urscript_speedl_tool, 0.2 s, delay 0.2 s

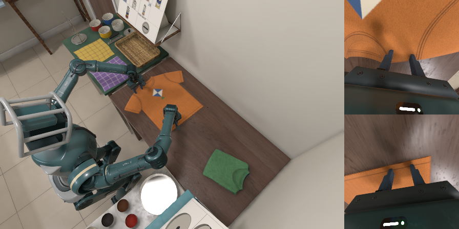R -56 1127 528, -1 100 0, -78 0 -63, 44. L -303 1128 823, 0 100 0, -76 0 -64, 44. Base. Camera 1143, -5 88 48, 100 5 0

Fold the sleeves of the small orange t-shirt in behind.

speedl(in_tool([0.000, 0.000, -0.004, 0.02, 0.00, 0.00]), a=5) # right
rq_move(153) # right
speedl(in_tool([0.000, 0.000, 0.000, 0.00, 0.00, 0.00]), a=5) # left
rq_move(153) # left
set_base([0.000, 0.000, 0.00])
